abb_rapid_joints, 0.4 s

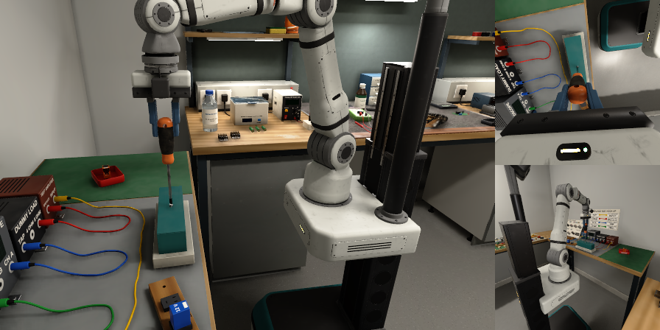R joints -22 13 87 0 79 114, 527 185 267, 1 0 -100, -100 4 -1, 31. Torso joints 425. Base. Camera 478 882 481, -17 -90 -39, -98 17 2
MoveAbsJ [-21.8,13.4,87.3,-0.3,78.9,113.9], vmax, fine, tool0;
g_MoveTo 30.8;
Set_torso [424.7];
Set_base [0.0,0.0,0.0];

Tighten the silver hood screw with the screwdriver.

MoveAbsJ [-21.7,13.9,86.5,-0.1,79.6,60.6], vmax, fine, tool0;
g_MoveTo 21.1;
